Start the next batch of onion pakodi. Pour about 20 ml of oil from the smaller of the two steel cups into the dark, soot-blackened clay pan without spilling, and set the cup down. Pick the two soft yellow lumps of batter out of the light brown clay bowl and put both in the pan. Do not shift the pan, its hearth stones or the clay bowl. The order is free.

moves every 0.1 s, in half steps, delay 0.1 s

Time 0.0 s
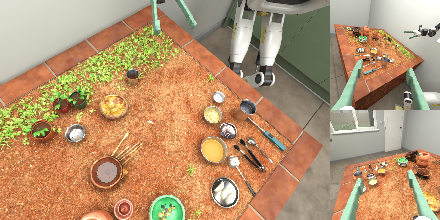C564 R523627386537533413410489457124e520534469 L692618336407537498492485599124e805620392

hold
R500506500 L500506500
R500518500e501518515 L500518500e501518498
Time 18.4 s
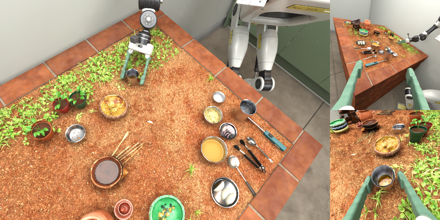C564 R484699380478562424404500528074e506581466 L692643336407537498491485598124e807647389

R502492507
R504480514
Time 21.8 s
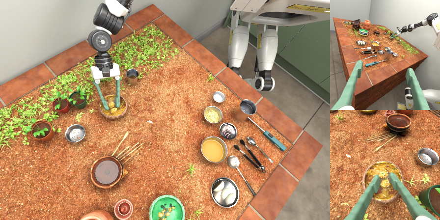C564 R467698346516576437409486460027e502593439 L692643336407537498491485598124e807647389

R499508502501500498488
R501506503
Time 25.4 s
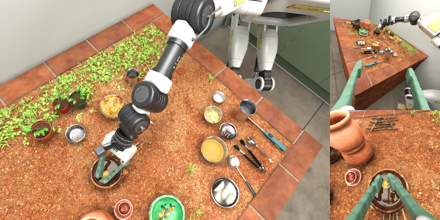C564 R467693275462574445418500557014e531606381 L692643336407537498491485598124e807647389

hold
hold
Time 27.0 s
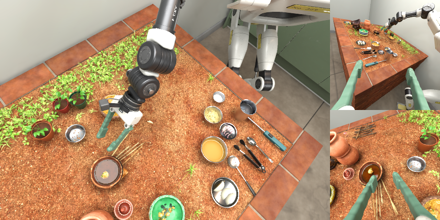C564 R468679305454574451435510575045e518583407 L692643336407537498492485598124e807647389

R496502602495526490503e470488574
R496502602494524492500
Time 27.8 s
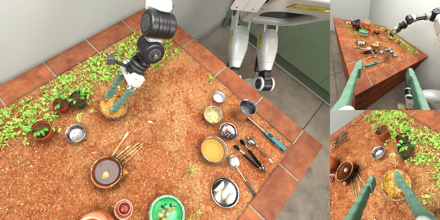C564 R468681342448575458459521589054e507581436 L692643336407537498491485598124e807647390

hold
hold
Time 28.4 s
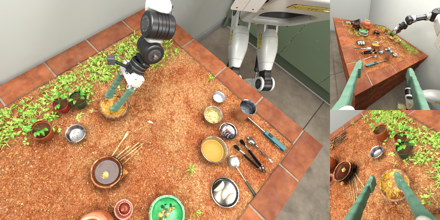C564 R468683342448575459459520589054e506582436 L692643336407537498491485598124e807647389

R492560497500486500484
R494556498500490500500
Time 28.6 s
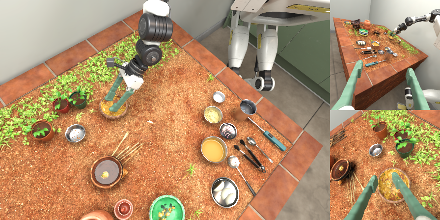C564 R467687342450575457456520587036e505585437 L692643336407537498491485598124e807647389

R498540495498496499495
R502526494
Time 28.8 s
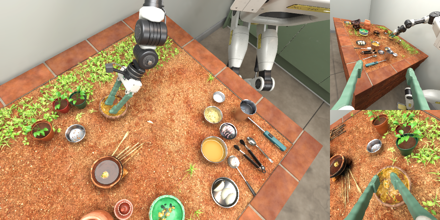C564 R466694342451575455452520586032e503590437 L692643336407537498491485598124e807647390

R503516497
R501508498
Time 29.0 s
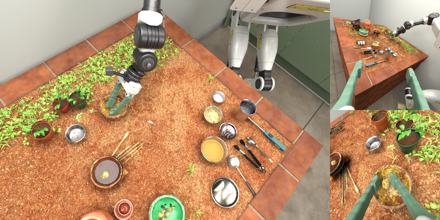C564 R466697341452575455452521585027e502593437 L692643336407537498491485598124e807647389

hold
R501508498501500498487
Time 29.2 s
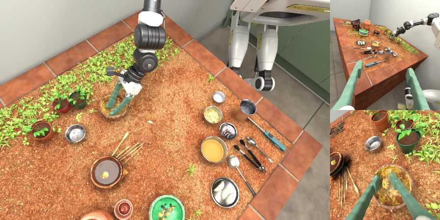C564 R466697341451575455452520585027e502593437 L692643336407537498491485599124e807647389

hold
hold
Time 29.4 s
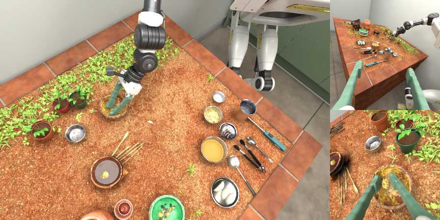C564 R466697342451575455452520585020e502593436 L692643336407537498491485599124e807647389

hold
hold
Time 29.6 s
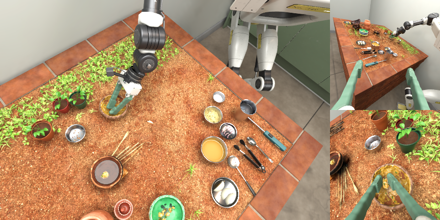C564 R466698342452575455452520585014e502593436 L692643336407537498491485598124e807647390

hold
R501494498
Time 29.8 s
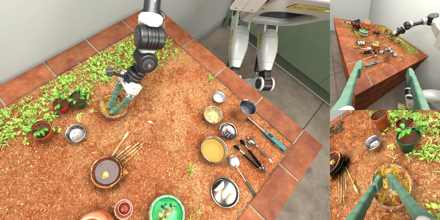C564 R466698341452575455452520585014e502593436 L692643336407537498491485598124e807647390

R503480497
R502456494499498502500
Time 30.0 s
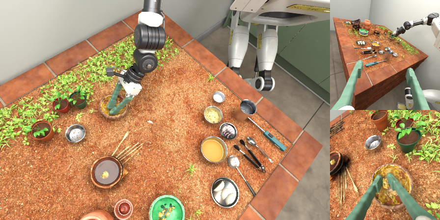C564 R467697341452575455452520585014e502593437 L692643336407537498491485598124e807647390

R505438487501494503500
R508434458505488504500e521458476
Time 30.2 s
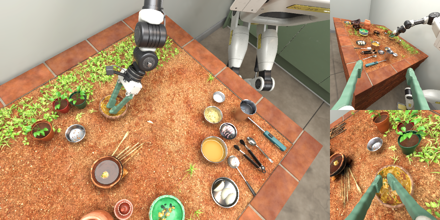C564 R467693341452575454451520585014e503590437 L692643336407537498491485598124e807647389

R509444427507484505500
R510468410507482505500
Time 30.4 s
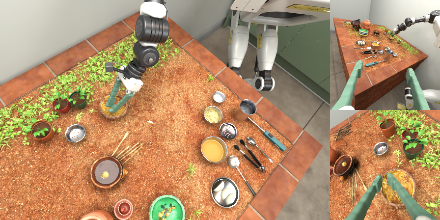C564 R468685337453575453447519583014e505585435 L692643336407537498491485599124e807647389

R510488404506480506500e525500422
R509496401507478509500e526510418
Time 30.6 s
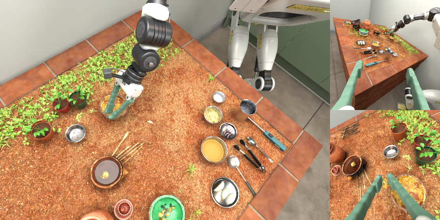C564 R469681327455575452442515580014e508583428 L692643336407537498491485598124e807647389

R508496397508476507500
R510496393506476506500
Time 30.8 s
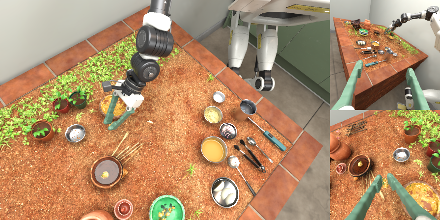C564 R470681316456576451435510575014e511584418 L692643336407537498491485598124e807647389

R510496393506476508500
R508508397506478508500
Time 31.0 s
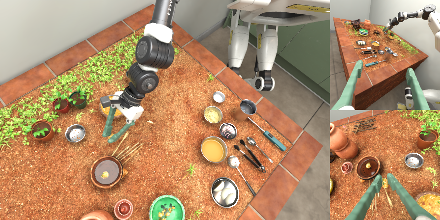C564 R471681304459576450428507569014e516585408 L692643336407537497491485598124e807647389

R506524403506482506500
R500540426502488505500
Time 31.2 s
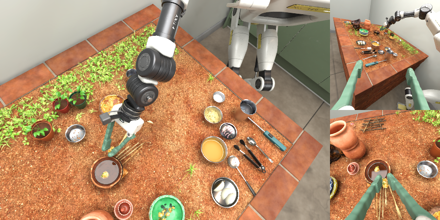C564 R472681292461577449422503563014e522588397 L692643336407537497491485598124e807647389

R496550456499492502500
R492544480499496502500
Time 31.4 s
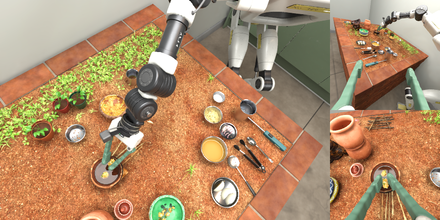C564 R472686284462577449419500559014e527595389 L692643336407537498491485598124e807647389

R494530494
R497514497
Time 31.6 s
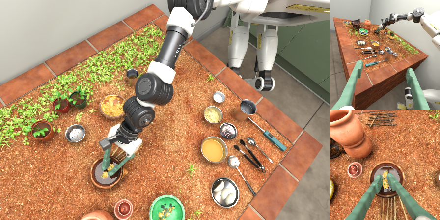C564 R472691281463577448418500558014e528600385 L692643336407537497491485598124e807647390

R498504499
hold
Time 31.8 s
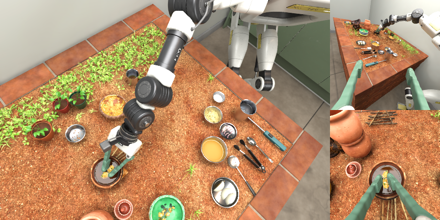C564 R472693281463577448418499558014e529601385 L692643336407537498491485598124e807647389

hold
hold
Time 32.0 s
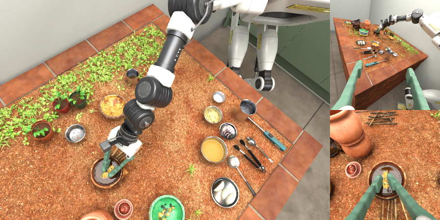C564 R472693281463577448418500558014e529601385 L692643336407537498491485598124e807647389

hold
R499500502500500500517
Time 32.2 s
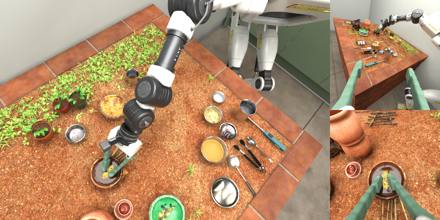C564 R471693281463577448418500558014e528601385 L692643336407537498491485598124e807647389

hold
hold
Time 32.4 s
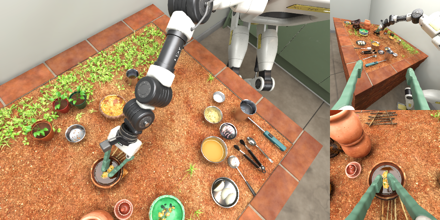C564 R471693281463577448418500558014e528601385 L692643336407537498491485598124e807647389

hold
hold
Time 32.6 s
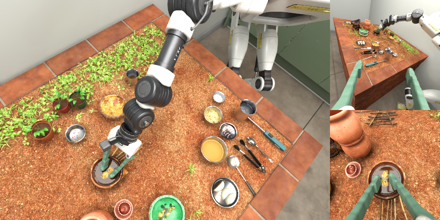C564 R471693281463577448418500558030e528601385 L692643336407537498491485598124e807647389

hold
R500496500
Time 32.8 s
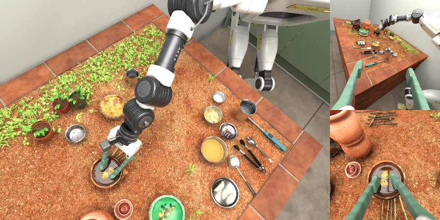C564 R471693281463577448418500558031e528601385 L692643336407537498491485598124e807647389

R501488503
R504472506
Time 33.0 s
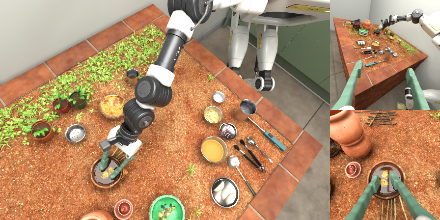C564 R471693281463577448418500558031e528601385 L692643336407537498491485598124e807647389

R510452514
R517436525497500501511
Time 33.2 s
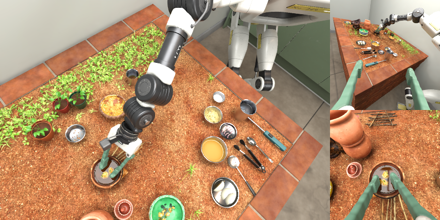C564 R472690282463577448418499558031e528598386 L692643336407537498491485598124e807647389

R529426540
R537424551497500501526
